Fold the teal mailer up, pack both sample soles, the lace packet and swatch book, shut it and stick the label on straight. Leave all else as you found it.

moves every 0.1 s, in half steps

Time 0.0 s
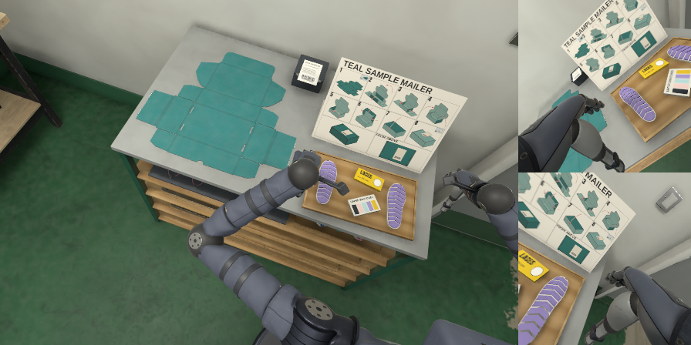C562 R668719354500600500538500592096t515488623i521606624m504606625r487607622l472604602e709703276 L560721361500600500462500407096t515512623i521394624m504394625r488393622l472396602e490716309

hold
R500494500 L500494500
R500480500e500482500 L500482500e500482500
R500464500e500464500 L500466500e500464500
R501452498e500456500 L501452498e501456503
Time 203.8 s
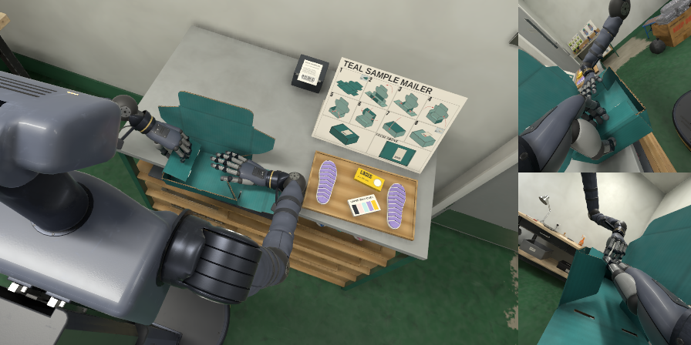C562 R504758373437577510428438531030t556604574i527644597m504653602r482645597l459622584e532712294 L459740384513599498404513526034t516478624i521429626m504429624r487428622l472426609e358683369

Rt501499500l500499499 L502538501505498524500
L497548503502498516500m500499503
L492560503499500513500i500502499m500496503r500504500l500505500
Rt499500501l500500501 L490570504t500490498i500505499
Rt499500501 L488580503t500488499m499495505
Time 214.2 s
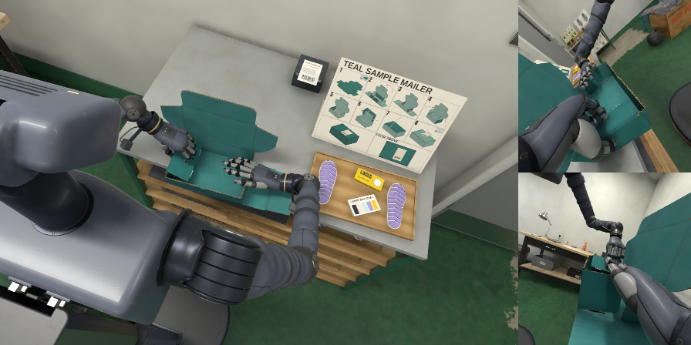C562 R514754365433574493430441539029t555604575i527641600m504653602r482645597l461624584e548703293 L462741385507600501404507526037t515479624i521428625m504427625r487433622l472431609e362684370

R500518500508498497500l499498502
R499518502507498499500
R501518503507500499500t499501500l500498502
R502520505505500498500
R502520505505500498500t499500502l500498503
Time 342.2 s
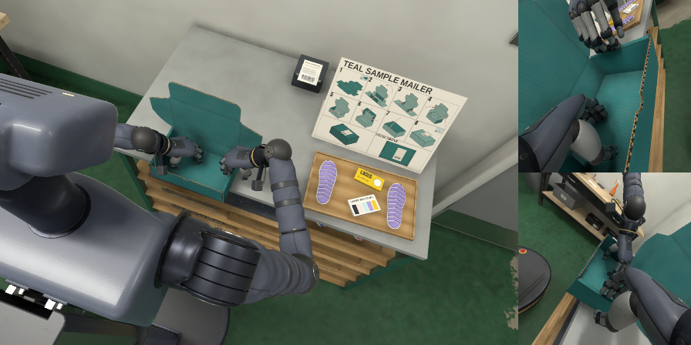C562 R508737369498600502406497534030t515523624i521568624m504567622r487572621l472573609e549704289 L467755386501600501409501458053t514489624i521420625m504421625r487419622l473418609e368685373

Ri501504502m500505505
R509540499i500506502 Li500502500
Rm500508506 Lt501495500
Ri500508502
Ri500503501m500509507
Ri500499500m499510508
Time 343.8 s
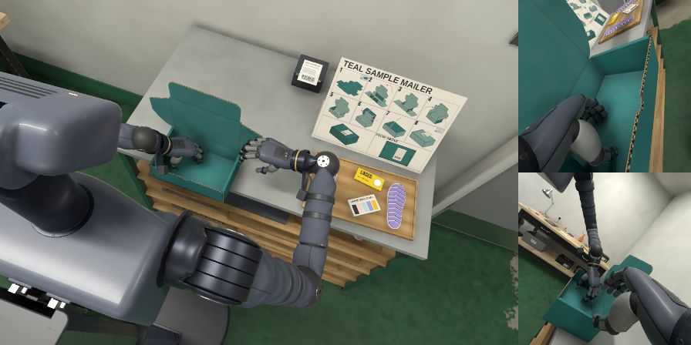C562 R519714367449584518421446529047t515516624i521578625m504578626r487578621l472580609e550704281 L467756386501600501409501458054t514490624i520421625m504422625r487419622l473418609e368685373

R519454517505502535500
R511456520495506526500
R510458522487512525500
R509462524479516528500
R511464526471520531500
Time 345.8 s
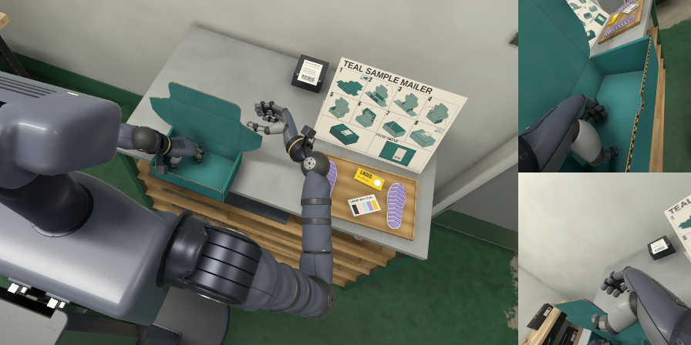C562 R518687390407520532533503594047t515516624i521578625m504578625r487578621l472580609e555700275 L467756386501600501409501458054t514490624i520421625m504422625r487419622l473418609e368685373

R452512525
R453512523499500497500
R453512523
R457512523
R474510515
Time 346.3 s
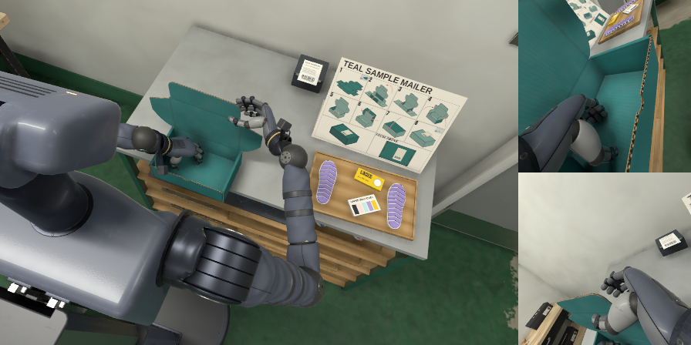C562 R506689395408521532533502594047t515516624i521578625m504578625r487578621l472580609e551703281 L467756386501600501409501458054t514490624i520421625m504422625r487419622l473418609e368685373

hold
hold
hold
R502502505
Rt500504500i500496500m500496500r500496500l500494500
Rt500505500i500495500m500495500r500495500l500493500
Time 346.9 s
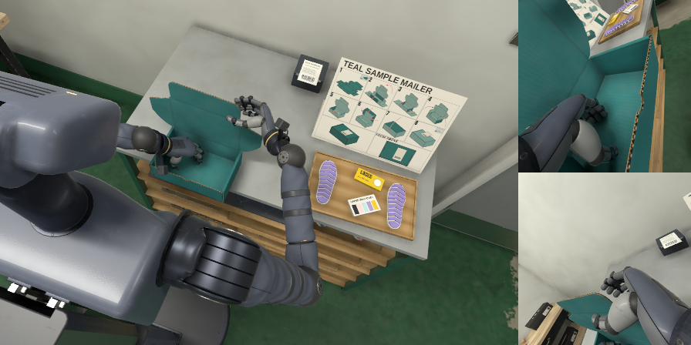C562 R505690396408521532533502594045t515516624i521577625m504577625r487577621l472578609e550704281 L467756386501600500409501458054t514490623i520421625m504422625r487419622l473418609e368685373

Ri500495500m500495500r500495500l500493500
Rt500504500i500495500m500495500r500495500l500494500
Rt500504500i500495500m500495500r500495500l500495500
Rt500504500i500495500m500495500r500495500l500495500
Rt500504500i500495500m500495500r500495500l500495500
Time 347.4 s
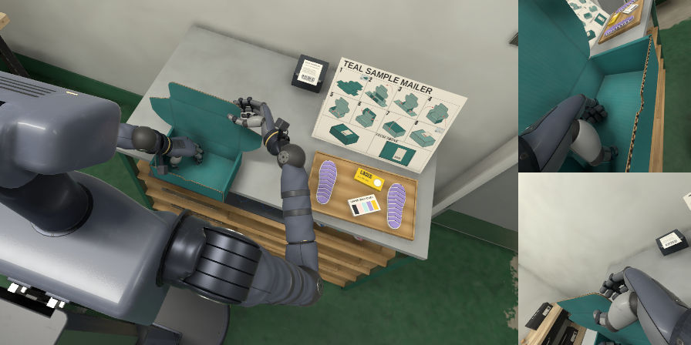C562 R505690396408521532533502594030t515523624i521568625m504568625r487569622l472568609e550704281 L467756386501600500409501458054t514490624i520421625m504422625r487419622l473418609e368685373

Rt500504500i500495500m500495500r500495500l500495500
Rt500504500i500495500m500495500r500495500l500495500
Rt500504500i500495500m500495500r500495500l500496500
Rt500504500i500495500m500495500r500495500l500496500
Rt500505500i500495500m500495500r500495500l500496500
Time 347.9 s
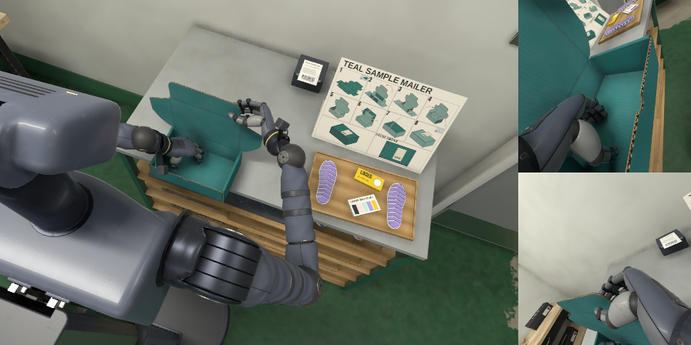C562 R505690396408521532533502594016t515529624i521560625m504560626r487561622l472561609e550704281 L467756386501600500409501458054t514490624i520421625m504422625r487419622l473418609e368685373

Rt500505500i500495500m500495500r500495500l500496500
Rt500505500i500495500m500494500r500495500l500496500
Rt500505500i500495500m500494500r500495500l500496500
Rt500505500i500494500m500495500r500495500l501496500
Rt500505500
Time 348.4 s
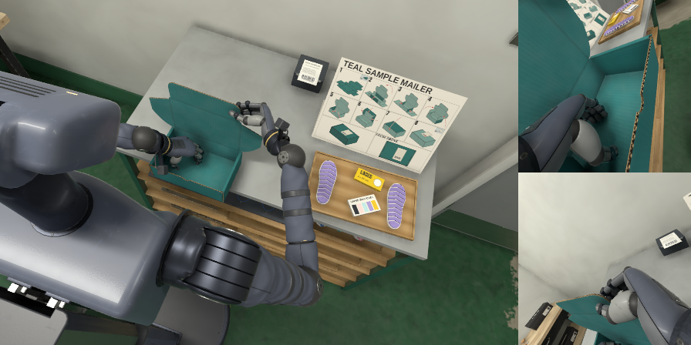C562 R505690396408521532533502594002t515536625i521553626m504552626r487553622l472554609e550704281 L467756386501600500409501458054t514490623i520421625m504422625r487419622l473418609e368685373

Rt500507498i499495498m500497498r500495500l500495500
Rt503524490i499488494m501493496r501496498
Rt505538478i498480489m501489493r501494497
Rt506542474i498478488m501488493r501493497l501498499
Ri497477488m501487493r501494497
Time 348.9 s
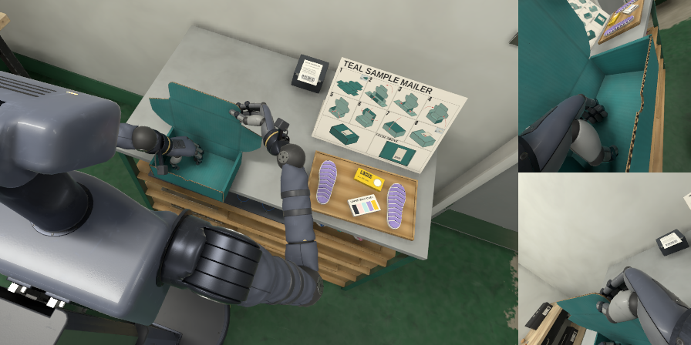C562 R505690396408521532533502594000t516539624i521551625m504551625r487550622l472550609e550704281 L467756386501600500409501458054t514490624i520421625m504422625r487419622l473418609e368685373

Rt506540475i498476487
Rr501494497l501499500
hold
hold
hold
R502504501518500493500
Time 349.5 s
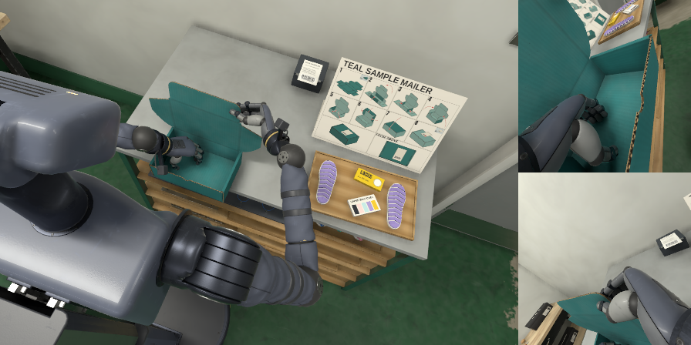C562 R505690396408521532533502594000t515540624i520551625m501550625r487550621l472549609e550704281 L467756386501600500409501458054t514490624i520421625m504422625r487419622l473418609e368685373

R501504498539500486500
R500504496544500484500
R501504494546500485500
R501504494546500483500t504539476i498473486r501498499
R499504493546500483500
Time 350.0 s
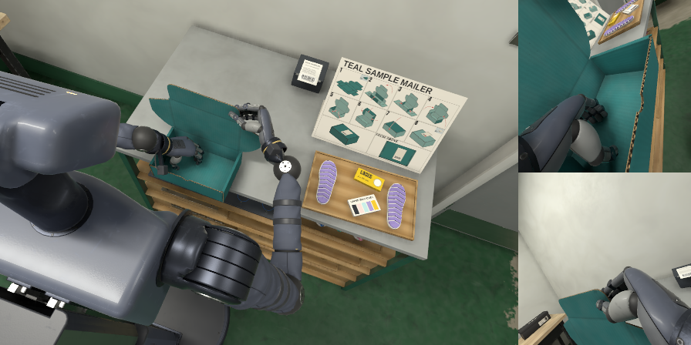C562 R504690394411519540530460586000t517541623i520554626m502548624r488545619l473549609e538711277 L467756386501600500409501458054t514490623i520421625m504422625r487419622l473418609e368685373

R497504492546500483500
R498504490546500483500t501538477i498471484m503492495r500499500
R498506490546500483500
R496508490548500484500m501494497e465508516
R496512490548500484500i498470484m498496498r500499500e495500513
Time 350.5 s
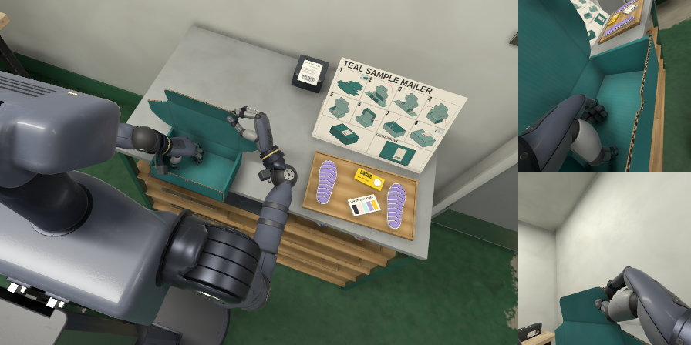C562 R503690390413513548522423560000t520541623i520554626m507546623r488544619l473549609e521716280 L467756386501600500409501458054t514490623i521421625m504422625r487419622l473418609e368685373

R497516492547500481500e506498516
R497520492547500481500t497537477i498468483e503500523
R498526495546500483500e494500530
R500530500546500483500t494535478i498466481r500499500
R501534503545500480500
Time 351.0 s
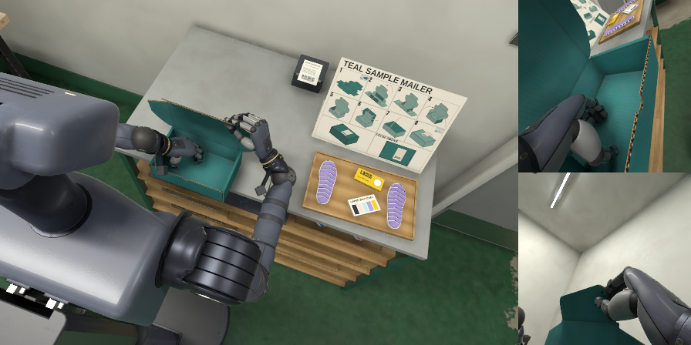C562 R502693387415503552508402519000t522544622i521556627m505546624r488543619l473549609e520716286 L467756386501600501409501458054t514490623i520420625m504421625r487419622l473418609e368685373

R502538505545500480500t493533479
R503538508545500482500i497466481m500494496r501499500
R505538513545498482500
R506538518543498481500t493533479m500491495r500498499
R506538522543498481500e538472564
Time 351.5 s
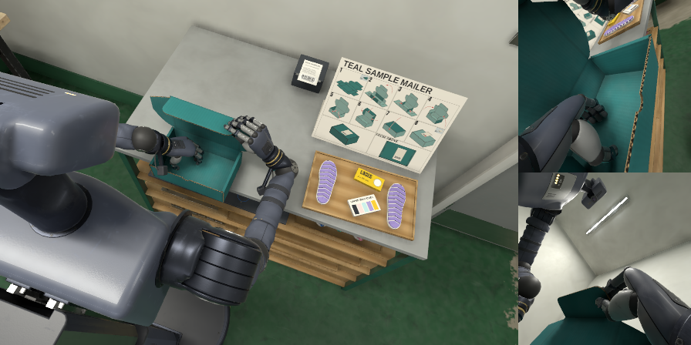C562 R502700388415493552492404474000t520543622i522556627m505550625r488544620l473549609e520713302 L467756386501600501409501458054t514490623i520420625m504422625r487419622l473418609e368685373

R508536523541498481500t493533480i496467482m500490495r501495497e550464561
R506528516523500486500e534474538
Re514490513
R502512505t494534479i496469483m502489494r502493496
hold
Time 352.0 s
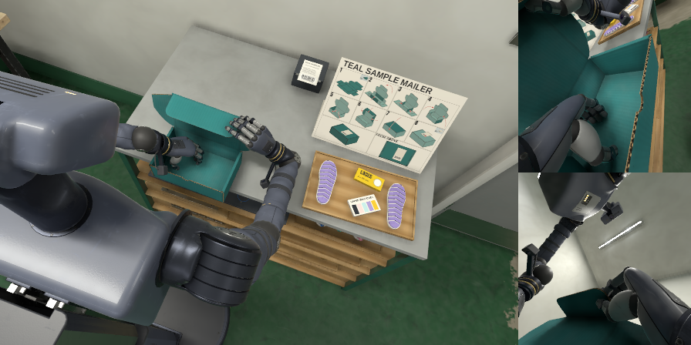C562 R503703390415488551485412455000t518542623i522554626m502550625r488546621l473549609e527708310 L467756386501600501409501458054t514490623i520420625m504422625r487419622l473418609e368685373

R502510505494498498500t498526486i497476488m503491495r501494497
R504508502489498500500t497510496i499492497m502497499r500498499
R506506496481498503500t500499500i500501500m500501500r500501500l500501500
R510504491479498504500t499498500i500502500m499502500r500502500l500502500
R516502487478500506500t500497500i500502500m499502499r500503500l500504500
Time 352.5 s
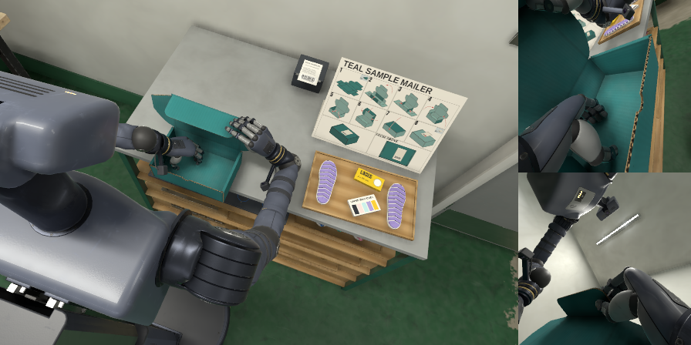C562 R504703388414491551487408462000t519541623i522558627m502553626r488549622l473550609e526710306 L467756386501600500409501458054t514490623i520420625m504422625r487419622l473418609e368685373

R523502482476500505500t500496500i500502499m500503499r500504500l499505500
R530502476476500505500t499488501i499510498m500513499r499518501l499515501
R537502474473500508500t498480501i499516497m502522499r500525499l499521501
R540500478467498512500t497474501i499524496m502524499r500528499l500527501
R537496490448498521500i499521497m502519500r501517499l500518500e502512440
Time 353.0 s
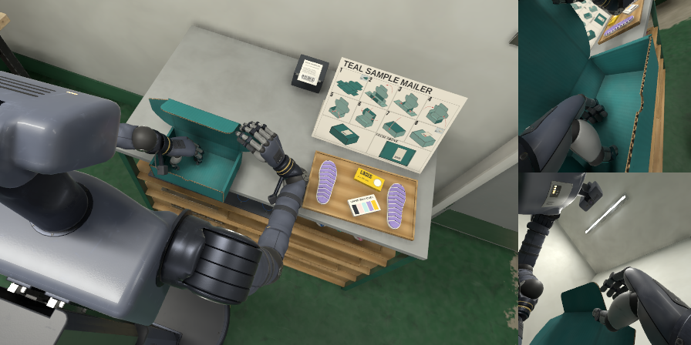C562 R512702382415497552495401485041t516520625i521577624m503576625r487576622l472574610e529713293 L467756386501600500409501458054t514490624i520420625m504422625r487419622l473418609e368685373

R533492499427500528500i500509500m501509500r500510500l501510499e496512429
R532490503422500530500i500499502l501506499e508504421
R533490503426500525500r500502500e531492426
R538500499451496507500e547482455
R541512491479488489500
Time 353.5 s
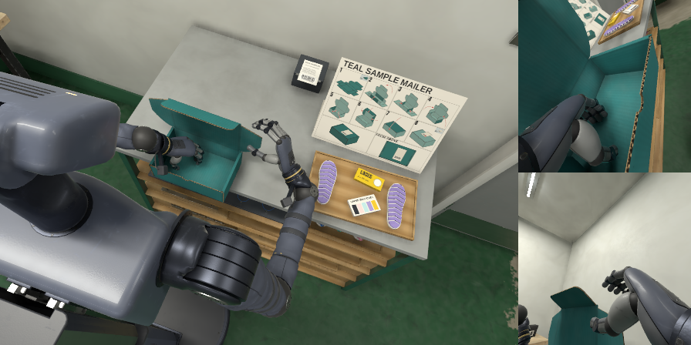C562 R521700380414512549513411545060t515509624i521585625m504585625r488585622l473587609e534712276 L467756386501600501409501458054t514490623i520420625m504422625r487419622l473418609e368685373

R549528488501474468500
R555544484514460452500
R558552481521448441500
R554556482524442434500e579428590
R544550484523444431500e566428580
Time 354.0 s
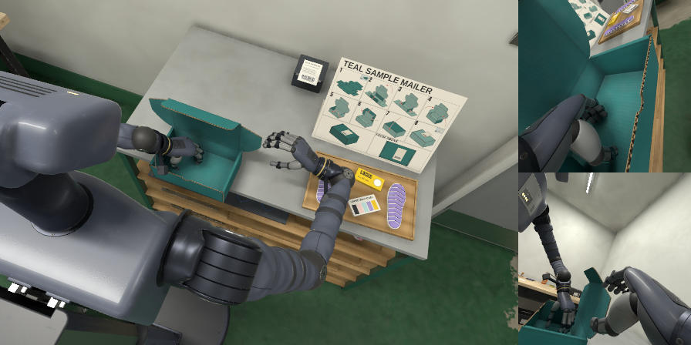C562 R534713374414548519458414527060t515509624i521585625m504585625r488585622l473587609e554699293 L467756386501600501409501458054t514490624i520421625m504422625r487419622l473418609e368685373

R533542490518450432500
R519528506511458433500
R509518525504468434500
R502510551501474431500
R502506566500480433500
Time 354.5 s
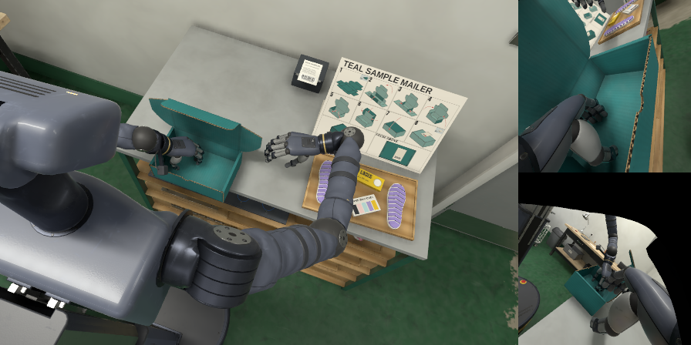C562 R541722376457590500410457496060t515509624i521585625m504585625r488585622l473587609e562686308 L467756386501600501409501458054t514490624i520421625m504422625r487419622l473418609e368685373

R503502549501490457500
hold
R503502503
R501502503500500500500
R500502504
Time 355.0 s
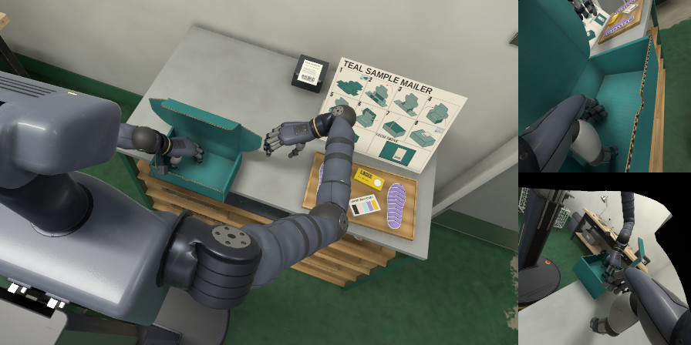C562 R542722382475597499404475491060t515509624i521585625m504585625r488585622l473587609e562682314 L467756386501600501409501458054t514490624i520421625m504422625r487419622l473418609e368685373

hold
Le497524477
Le494544458
Le495552446
Le498552443
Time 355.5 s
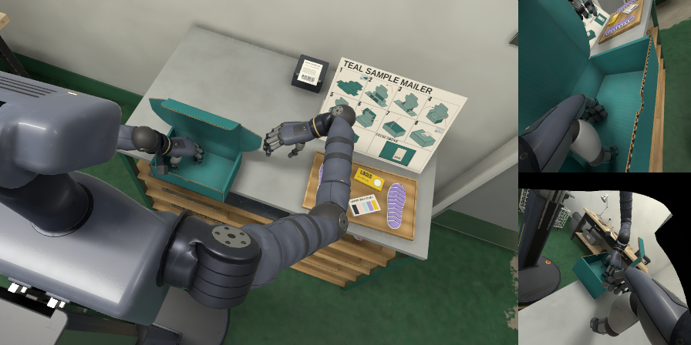C562 R542722382475597498404475491060t515509624i521585625m504585625r488585622l473587609e562682314 L467756386501600500409501458054t514490624i521421625m504422625r487419622l473418609e367691367

Le502552440
Le505552437
Le510550435
L494528499e513546434
Le518544432
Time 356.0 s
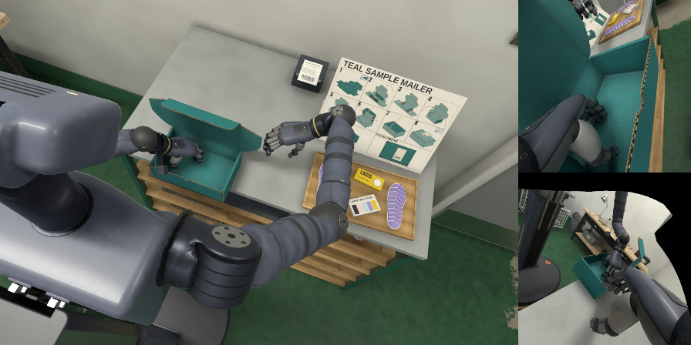C562 R542722382475597499404475491060t515509624i521585625m504585625r488585622l473587609e562682314 L467756386501600500409501458054t514490624i521421625m504422625r487419622l473418609e369703352

Le524542430
Le528540429
Le519526450
L492528499
hold
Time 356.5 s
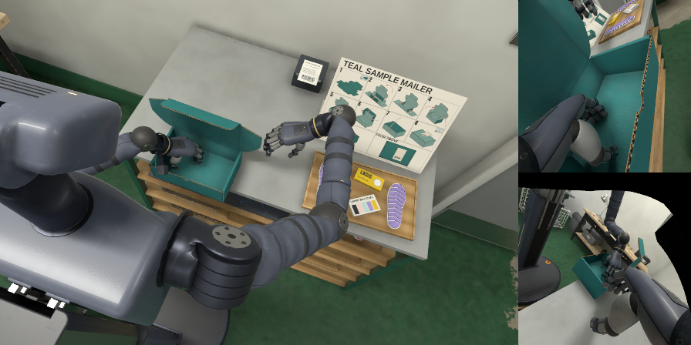C562 R542722382475597499404475491060t515509624i521585625m504585625r488585622l473587609e562682314 L467756386501600500409501458054t514490624i521420625m504422625r487419622l473418609e375711340

hold
R482502512 Lm500499501r500499500l500499500
R466504514 Lt501497501i500499501m500497501r500498500l500498500
R463506491499502502500 Lt501500501i500496501m500495501r500496500
R464508461499506502500 Lt501501500i500495500m500494500l500498501
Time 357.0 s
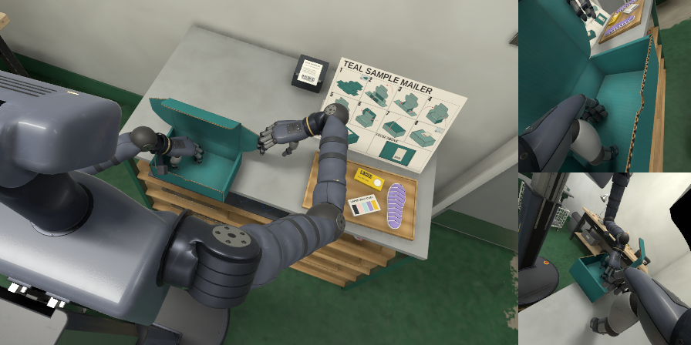C562 R536722382474597499404474492060t515509624i521585625m505584625r487583622l473587609e561684312 L467755387501600501409501458054t515490624i521420625m504421625r487417622l473416609e375711340

R463512449498512506500m499500501 Lt500501501i500494500m500494500
R461518455498520510500e511526424 Li500493500m500494500l500498500
R455522463498528514500r502505500 Lt501501501i500492500
R450522470499536517500m498499500 Lt501502501i500493500
R447520477500544522500r503506500
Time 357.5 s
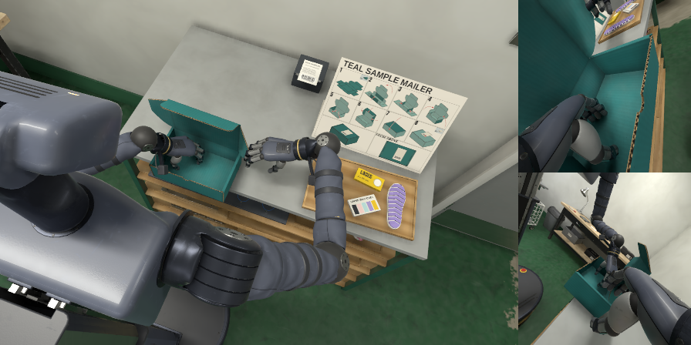C562 R525725370464593507408464513061t515509624i521585625m505586626r486583622l473587609e562692290 L467755387500600500409500458059t515490624i521416625m504415625r487416622l473413609e375711340

R445518487502548525500m497498500 Lm499499501
R441516496507552525500r503505500
R440512503509554524500m497497500 Lt501503500
R440510509512556523500 L492530499
R440506513515554522500m498497499 Lt501501500i500501500m500499501
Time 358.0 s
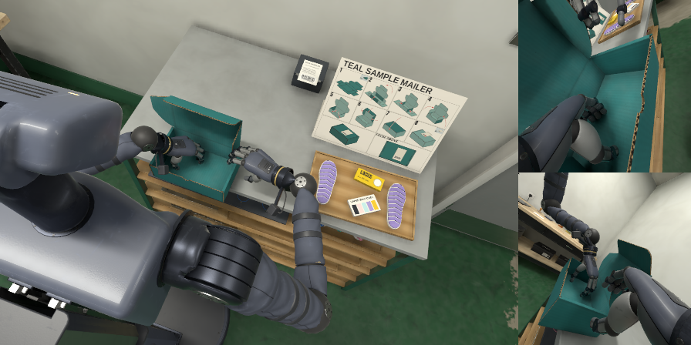C562 R509727369454581535434442548060t515509624i521585625m503585626r489586622l473587609e551702265 L468755387500600501409500458062t514491624i521412625m504415625r487416622l473413609e375711340

R443506521514548517500r500503500 Lt501495500i500504500m500501500
R446506529514544513500 Lt501490500i500506500m500502500
R450504535511540509500m501501500r499502500 Lt501492500
R454502541507534505500 Lt501493500i500504500
R467498551504526502500 Lt501495500m500501500
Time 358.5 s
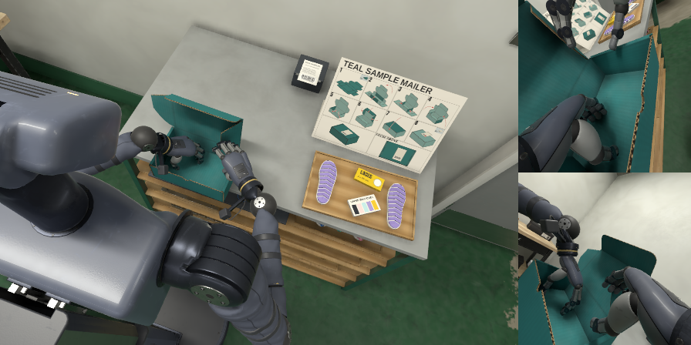C562 R495727377464571561464430561060t515509624i521585625m503583625r488586622l473587609e530711257 L467755387500600501409500458060t515490624i521414625m504415625r487416622l473413609e375711340

R482498558500518500500m501501500r499502500 Lt500497500i500502500
R497502562498510499500
R507504560 Lt500498501
R508504538
R501502509 Lt500499501
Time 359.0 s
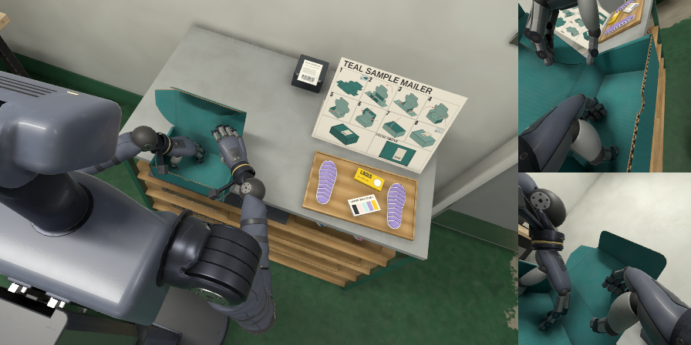C562 R494727390470571564470429564060t515509624i521585625m504584625r488585621l473587609e524715267 L467756387500600500409500458060t515491624i521415625m504416625r487416622l473413609e375711340

R486500472498500499500
R473498445496502498500r499502500e466498442 Li500501500
R471498442493504497500 Lm500500501
R474500454489506495500
R478502475482510492500r501500500e425502477
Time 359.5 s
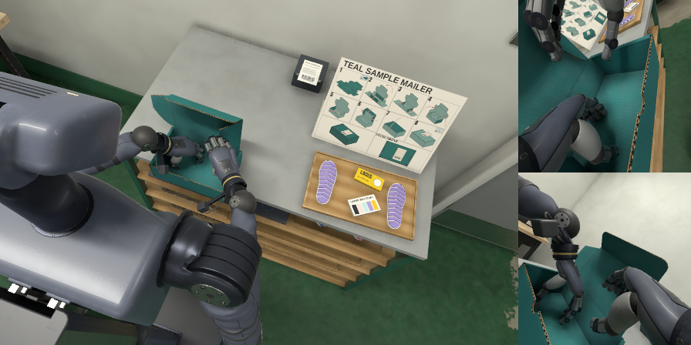C562 R488726378474574561470433568060t515509624i521585625m504584625r487587621l473587609e514714255 L467755387500600500409500458060t515491624i521415625m504416625r487416622l473413609e375711340

R483508495472514490500r501499500e412506504 L491526496498500499500
R483518508456518486500r500498500e388510539 L491502492498494499500
R483528514442524482500e399510568 L488474486500490500500
R487534514444526485500r500499500e446508575 L488442486501494498500t501501500m500501500
R493542510451522488500e488506569 L485420485502502496500
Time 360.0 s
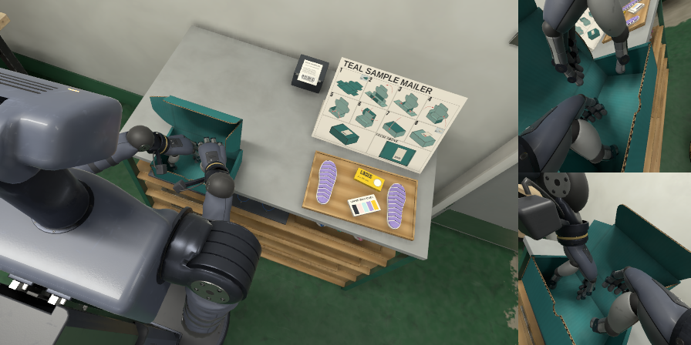C562 R484733378493596529480470593060t515509624i521585625m504584625r487585621l473587609e491717266 L465749385500600500412500453059t515490625i521416625m504416625r487415622l473413609e373711338

R501556509461516490500e517508557 L467412486503522493500
R504568510468512493500e537508546 L443412491505542489500t500501500
R503572512476510496500e550506536 L430432507503550488500
R502568512484506497500e553502529 L425454522501552487500
R503556508490504498500e549500517 L422470534498554488500e431432534
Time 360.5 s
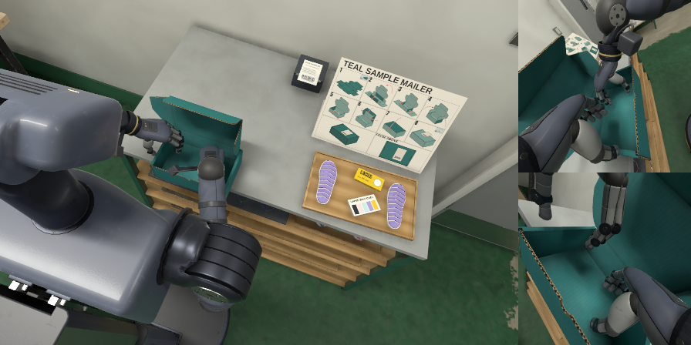C562 R485750380500600501490499599060t515509624i521585625m504584625r487585621l473587609e501718278 L451729385510600502401510487060t515491625i521416625m504416625r487415622l473413609e353697347

R504542502e544500508 L417478541498556490500e451442529
R503532499e535500500 L415482546498556490500
R501524498e524498499 L413484550498554490500
R502524496e514500497 L417488562498550490500
R502526496 L424490576497546492500
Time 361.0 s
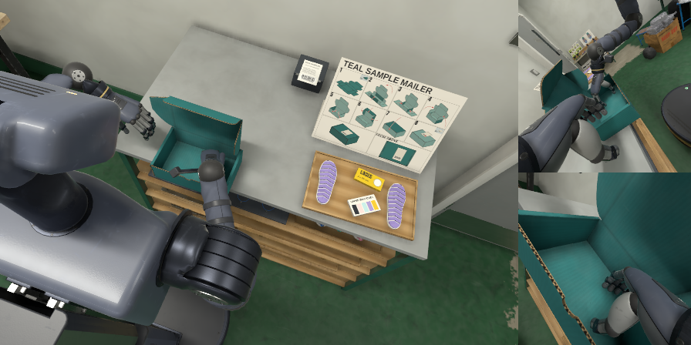C562 R485755380500600500491500600060t515509624i521584625m504584625r487585621l473587609e509718280 L428724397518598494409519536060t515491625i521416625m504416625r487415622l473413609e346685355

L438492593496542494500
Rm500501501 L457492606495540496500
Ri501502500 L496492601495538496500
L537494586495534496500
Ri501503500 L542496555496522498500
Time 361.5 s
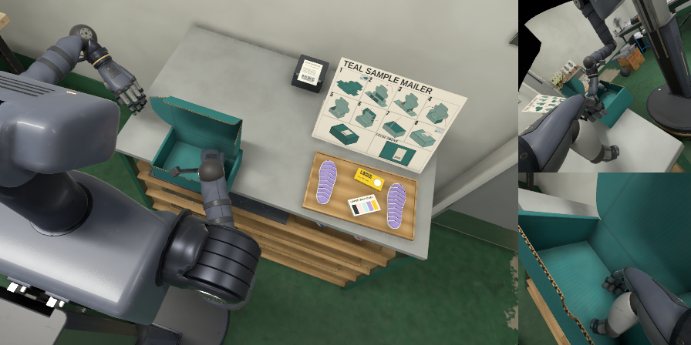C562 R485755381500600500491500600060t515508624i521583625m504584625r487585621l473587609e509718280 L421722420520597483428526565060t515491625i521416625m504416625r487415622l473413609e367680377

Ri501503501
Ri500504501
Rt500502501m499502502 L499500502502500501500
Rm499502501
R502526496i501504500
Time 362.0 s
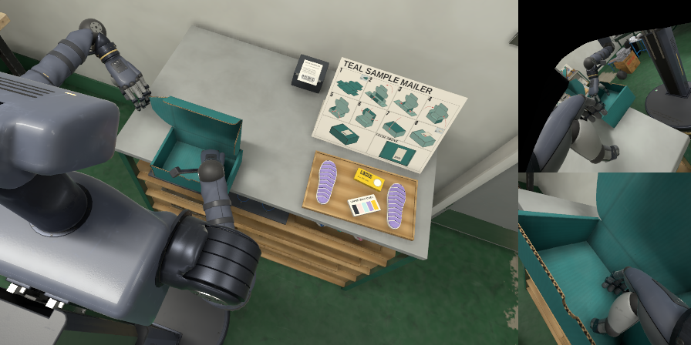C562 R485755380500600501491499600060t514509625i521584626m504584625r487585621l473587609e509718280 L424721422519597482431526567060t515491625i521416625m504416625r487415622l473413609e372678379

hold
Rt501502500m499503501
L502502505
L504504506
Rm500503501 L504504506
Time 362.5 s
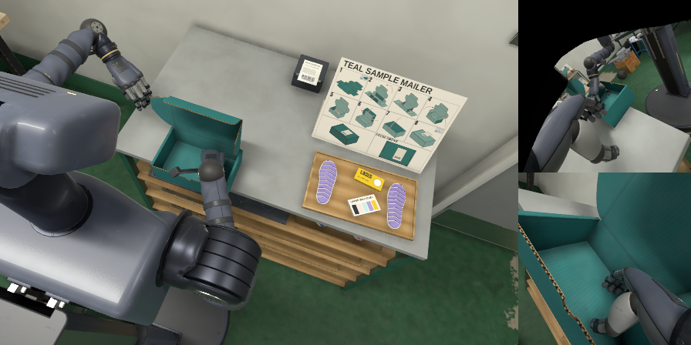C562 R485755380500600501491499600061t514509624i521585626m504584625r487585621l473587609e509718280 L424722423519597482431526567060t515491625i521416625m504416625r487415622l473413609e372678380

Ri500502500
hold
hold
Rt502502500m500504501 L520502500500498500500
Ri500501500 L534502493500494500500
L521504470498492499500
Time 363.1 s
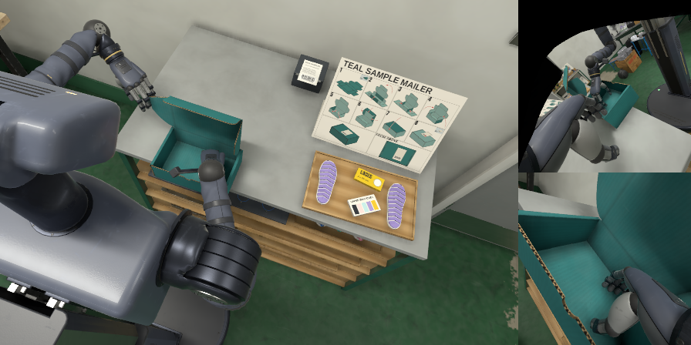C562 R485755380500600501491499600061t515509624i521585626m504584625r487585621l473587609e509718280 L428722422519597483429525566060t515491625i521416625m504416625r487416622l473413609e373680379

L500506448498492499500
Ri499501499 L495510439495488496500r501498500
L502516440492482492500
L512520442489472489500m498500500r502496500
Rt502503500i500499500 L519520445488464486500r502495500e443526430
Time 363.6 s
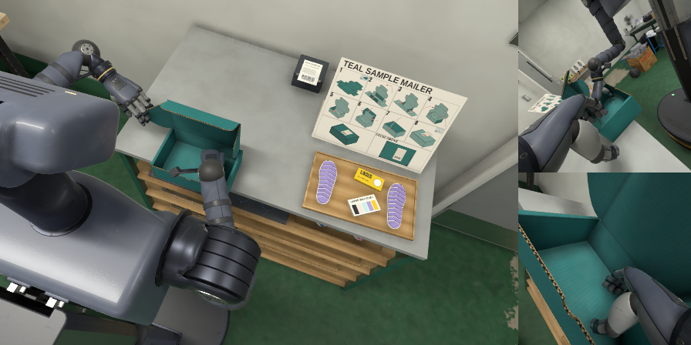C562 R485755380501600500491500600061t515508624i521586625m504584625r487585621l473587609e509718280 L428723407528594483421533552061t515491625i521416625m506415625r486418622l473413609e358688365

Rt502503501m500505502 L528520449488458482500r503494500
Rt502503501 L537518455487452479500r503494500
Ri500499501 L542516462489448476500m497502500r503495500
L548514468493446475500m496503500
L554512471496446474500
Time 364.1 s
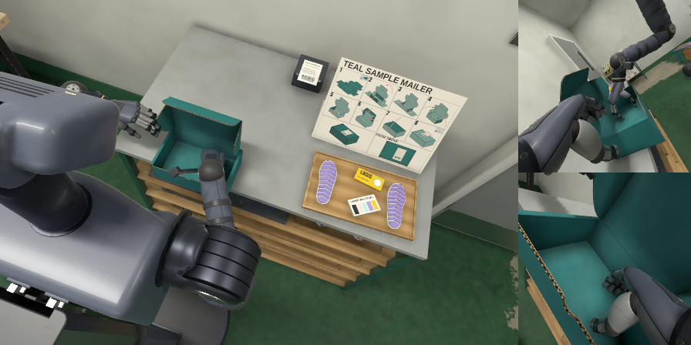C562 R485755380501600500491500600060t515509625i521585625m504584625r487585621l473587609e509718280 L438726395553584494416554511061t515491625i521416625m504414625r488415622l473413609e347696341

L557508474498448473500m497503500r502496500
L558508481501452477500m498503500
L559506488503456482500m499502500
L560504497504460486500m500501500r500497500
Rm500505501 L560504506502466490500m501499500
